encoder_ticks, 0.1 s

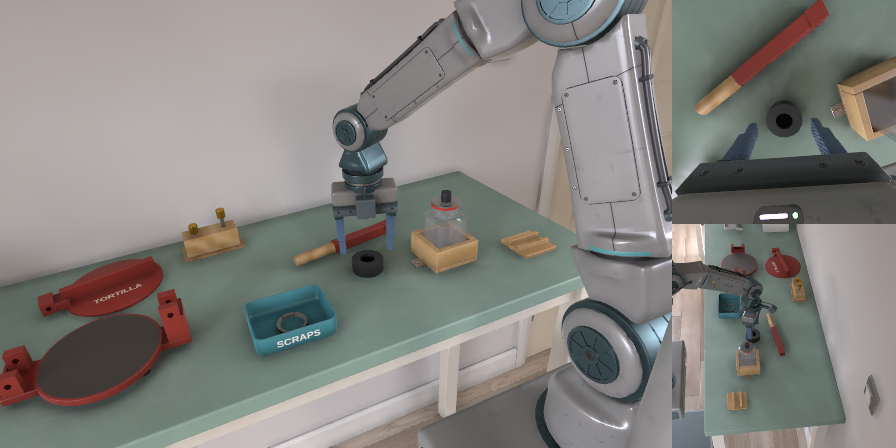R joints 0 14 23 114 -8 52 -131, 465 146 55, 2 0 -100, -37 -93 0, 76. Torso joints 427. Camera -192 439 494, 83 -30 -48, -38 -92 -8
2050,2211,2314,3341,1959,2645,554,76,427

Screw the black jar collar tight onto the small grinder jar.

2044,2234,2310,3362,1944,2604,568,76,427
